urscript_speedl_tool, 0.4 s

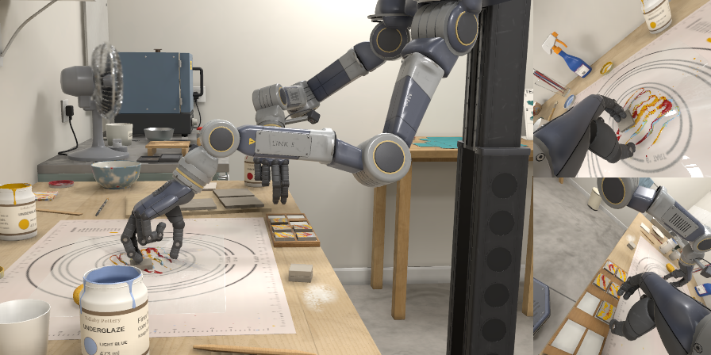R 28 270 1325, 0 100 0, 4 0 -100, 46, tips 15 17 124, 24 77 125, 7 77 125, -10 41 66, -21 39 60. L -198 320 1044, 0 100 0, 97 0 24, 47, tips 15 -15 124, 23 -78 125, 6 -78 126, -10 -40 66, -21 -39 60. Base. Camera 1206, 0 17 99, 100 0 0

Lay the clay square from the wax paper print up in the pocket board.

speedl(in_tool([0.001, 0.000, 0.000, 0.00, 0.00, 0.00]), a=5) # right
rq_move(135) # right
set_thumb([0.000, 0.000, 0.000]) # right
set_index([0.000, 0.000, 0.000]) # right
set_middle([0.000, 0.000, 0.000]) # right
set_ring([0.000, 0.000, 0.000]) # right
set_little([0.000, 0.000, 0.000]) # right
speedl(in_tool([-0.001, -0.057, 0.004, 0.00, 0.00, 0.00]), a=5) # left
rq_move(130) # left
set_thumb([0.000, 0.000, 0.000]) # left
set_index([0.000, 0.000, 0.000]) # left
set_middle([0.000, 0.000, 0.000]) # left
set_ring([0.000, 0.000, 0.000]) # left
set_little([0.000, 0.000, 0.000]) # left
set_base([0.000, 0.000, 0.000])
